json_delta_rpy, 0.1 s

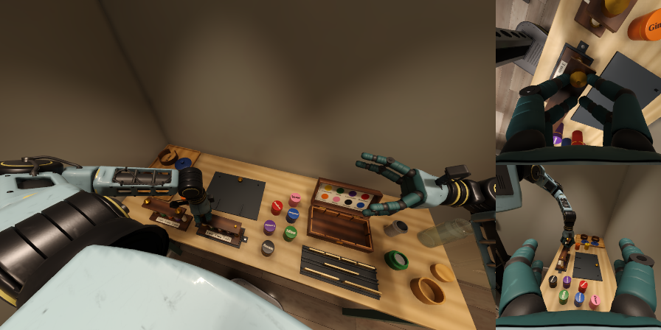R 446 -113 410, -26 96 -12, 95 28 15, 112, tips 19 -66 131, 19 66 131, -19 66 131, -19 -66 131. L 278 307 125, 0 2 -100, 76 65 2, 20, tips 19 18 131, 19 -18 131, -19 -8 127, -19 8 128. Base. Camera 121 36 748, 56 30 -78, 47 -88 0

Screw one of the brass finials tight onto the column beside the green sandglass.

{"left": {"position": {"x": -4.2, "y": -0.2, "z": 0.0}, "rotation": {"roll": -0.1, "pitch": 0.0, "yaw": -12.3}, "grip": 0.04}}
